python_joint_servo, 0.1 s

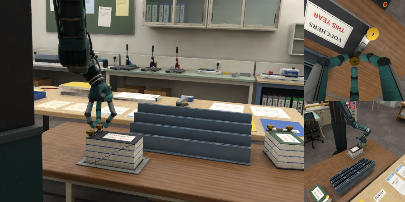R joints -41 28 59 -37 -101 -71, 437 229 133, -2 0 -100, -34 94 1, 36, tips 0 -26 152, 23 13 152, -22 13 152. Torso joints 828. Base. Camera -414 -603 461, 81 56 -19, 58 -82 4
arm.servo_j([-0.720, 0.482, 1.021, -0.644, -1.764, -1.245])
arm.gripper.move(0.036)
arm.move_thumb(0.000, -0.026, 0.152)
arm.move_index(0.023, 0.013, 0.152)
arm.move_middle(-0.022, 0.013, 0.152)
torso.move(0.828)
base.move(0.000, 0.000, 0.000)

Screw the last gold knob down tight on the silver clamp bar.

arm.servo_j([-0.737, 0.354, 1.232, -0.695, -1.526, -1.661])
arm.move_thumb(0.000, -0.025, 0.152)
arm.move_index(0.022, 0.013, 0.152)
arm.move_middle(-0.023, 0.013, 0.152)
